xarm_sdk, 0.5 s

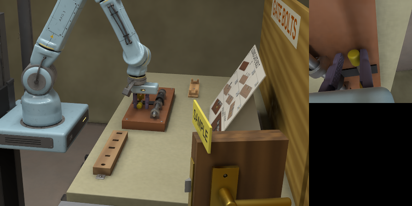R 422 24 46, 0 7 -100, -100 1 0, 32. Camera 669 -1487 610, -11 93 -34, 99 13 2
arm.set_servo_cartesian([421.6, 23.6, 45.9, 179.8, 3.8, -90.9])
arm.set_gripper_position(374)

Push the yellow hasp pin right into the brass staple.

arm.set_servo_cartesian([421.3, 23.1, 46.3, 179.8, 3.8, -90.8])
arm.set_gripper_position(0)
